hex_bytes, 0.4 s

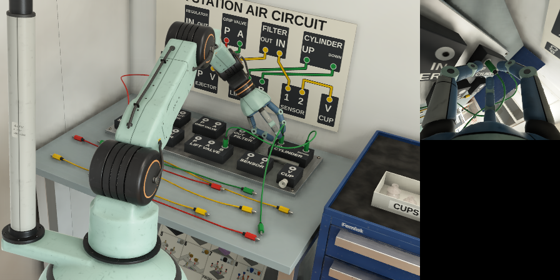R 248 863 1593, 63 73 -27, 70 -68 -22, 31, tips 0 -24 147, 20 12 147, -20 11 147. Base. Camera 934, 3 49 87, 100 -6 0

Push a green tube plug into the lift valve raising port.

6BE87244585873E607CCD8008337F7800800800800800800800800800
